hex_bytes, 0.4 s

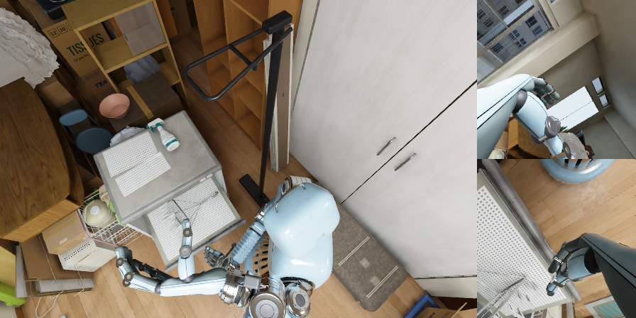R -227 1453 181, -81 9 58, 2 99 -12, 24, tips 16 69 126, 25 109 128, 6 109 127, -12 110 122, -27 113 106. L -187 514 82, -39 -9 91, 92 -2 39, 108, tips 16 -23 126, 25 -155 127, 6 -155 127, -11 -156 122, -28 -156 103. Camera 2193, -4 89 45, 100 4 0

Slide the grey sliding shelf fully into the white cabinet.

82A9B981F800800800C898008008008008008008008008008008008008008008006407E17EB800800800000800800800800800800800800800800800800800800800
